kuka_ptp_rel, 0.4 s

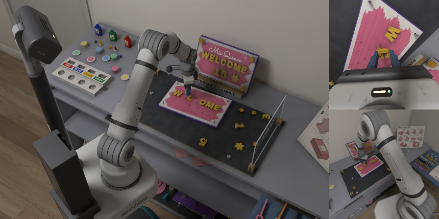R joints -22 46 94 0 41 55, 600 217 75, 0 0 -100, 55 83 0, 33. Torso joints 533. Base. Camera -318 -828 1487, 40 54 -74, 77 -63 -5

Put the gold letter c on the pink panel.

PTP_REL {A1 4.04, A2 1.19, A3 0.15, A4 0.22, A5 -1.27, A6 24.43}
GRIP(23.8)
